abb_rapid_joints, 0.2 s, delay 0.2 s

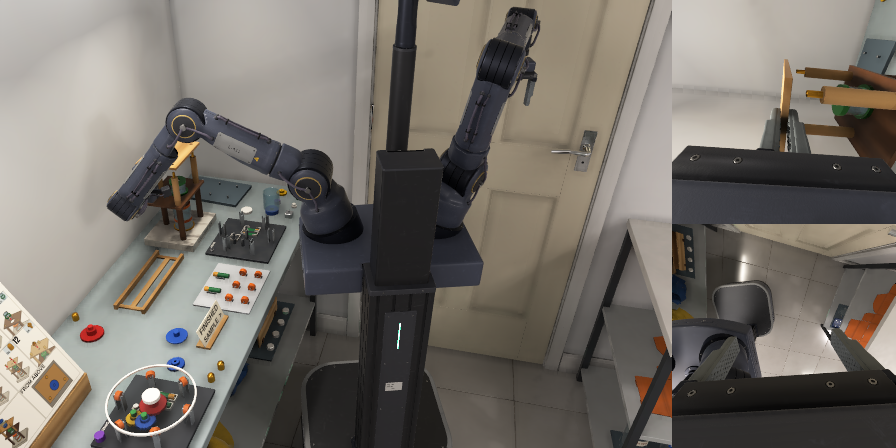R joints 44 -23 18 100 -11 93 -28, 241 -367 509, 0 0 -100, 0 -100 0, 110. L joints 78 45 -9 76 84 101 128, 324 631 296, 95 -31 0, 0 0 -100, 8. Torso joints 582. Base. Camera -1309 297 1165, 82 -10 -56, -11 -99 2
T_ROB_R: MoveAbsJ [44.3,-23.0,18.3,99.9,-10.8,92.8,-28.2], vmax, fine, tool0;
T_ROB_R: g_MoveTo 110.0;
T_ROB_L: MoveAbsJ [78.4,44.8,-9.4,76.5,83.8,100.7,128.1], vmax, fine, tool0;
T_ROB_L: g_MoveTo 7.5;
Set_torso [582.3];
Set_base [0.0,0.0,0.0];

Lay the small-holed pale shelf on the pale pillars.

T_ROB_L: MoveAbsJ [78.1,47.9,-10.6,75.2,84.6,101.5,126.3], vmax, fine, tool0;
T_ROB_L: g_MoveTo 0.0;
